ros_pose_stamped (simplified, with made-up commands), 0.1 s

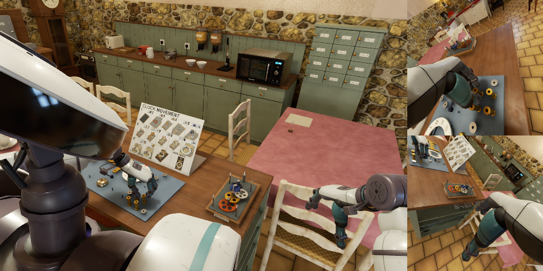R 495 -456 251, 0 0 -100, 87 50 -1, 119, tips 21 -14 152, 30 130 154, 6 130 155. L 587 228 59, 0 1 -100, -32 95 1, 19, tips 21 -38 153, 34 -78 154, 9 -77 154. Base. Camera -108 -245 837, 83 25 -50, 30 -95 3
right_pose: {position: {x: 0.4955, y: -0.4555, z: 0.2510}, orientation: {x: -0.501, y: -0.866, z: 0.003, w: 0.001}}
right_gripper: {position: 0.1190}
right_thumb: {thumb_x: 0.0213, thumb_y: -0.0136, thumb_z: 0.1519}
right_index: {index_x: 0.0299, index_y: 0.1296, index_z: 0.1536}
right_middle: {middle_x: 0.0058, middle_y: 0.1303, middle_z: 0.1545}
left_pose: {position: {x: 0.5870, y: 0.2283, z: 0.0593}, orientation: {x: 0.164, y: -0.986, z: -0.004, w: 0.000}}
left_gripper: {position: 0.0192}
left_thumb: {thumb_x: 0.0210, thumb_y: -0.0382, thumb_z: 0.1529}
left_index: {index_x: 0.0335, index_y: -0.0781, index_z: 0.1545}
left_middle: {middle_x: 0.0091, middle_y: -0.0775, middle_z: 0.1542}
base: {forward: 0.0000, left: 0.0000, turn_left: 0.000}

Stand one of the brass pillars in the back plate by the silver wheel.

right_pose: {position: {x: 0.4954, y: -0.4556, z: 0.2509}, orientation: {x: -0.501, y: -0.866, z: 0.003, w: 0.001}}
right_thumb: {thumb_x: 0.0212, thumb_y: -0.0135, thumb_z: 0.1519}
right_index: {index_x: 0.0300, index_y: 0.1295, index_z: 0.1536}
left_pose: {position: {x: 0.5868, y: 0.2282, z: 0.0587}, orientation: {x: 0.164, y: -0.986, z: -0.004, w: 0.000}}
left_gripper: {position: 0.0164}
left_thumb: {thumb_x: 0.0210, thumb_y: -0.0407, thumb_z: 0.1529}
left_index: {index_x: 0.0335, index_y: -0.0756, index_z: 0.1545}
left_middle: {middle_x: 0.0091, middle_y: -0.0750, middle_z: 0.1542}
base: {forward: 0.0000, left: 0.0001, turn_left: 0.000}
